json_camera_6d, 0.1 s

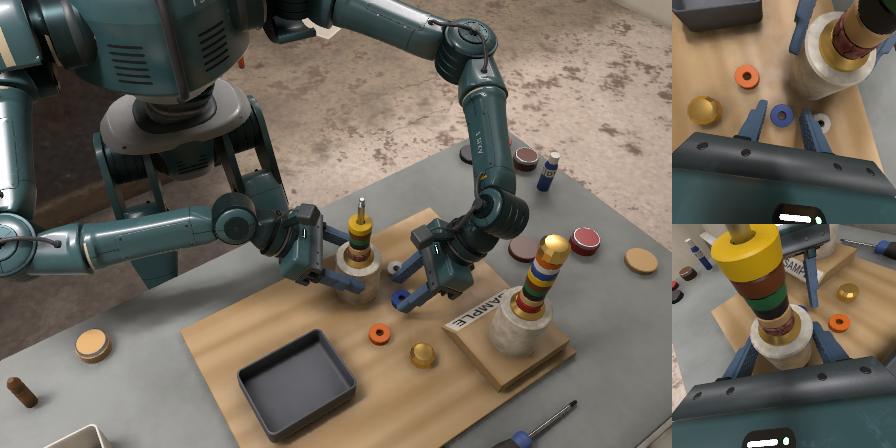R 30 66 895, 84 36 40, 0 74 -67, 71. L 107 107 898, -57 58 58, -9 -75 66, 46. Base. Camera 784, 0 -66 -75
{"right": {"position": [0.030, 0.066, 0.895], "rotation": [0.536, -0.565, -0.627, 0.005, 0.744, -0.668], "gripper": 0.071}, "left": {"position": [0.107, 0.107, 0.898], "rotation": [-0.819, -0.316, -0.479, -0.094, -0.750, 0.655], "gripper": 0.046}, "base": [0.000, 0.000, 0.000]}

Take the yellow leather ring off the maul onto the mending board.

{"right": {"position": [0.030, 0.066, 0.895], "rotation": [0.536, -0.566, -0.626, 0.004, 0.743, -0.669], "gripper": 0.062}, "left": {"position": [0.105, 0.083, 0.873], "rotation": [-0.821, -0.332, -0.465, -0.068, -0.751, 0.657], "gripper": 0.046}, "base": [0.000, 0.000, 0.000]}
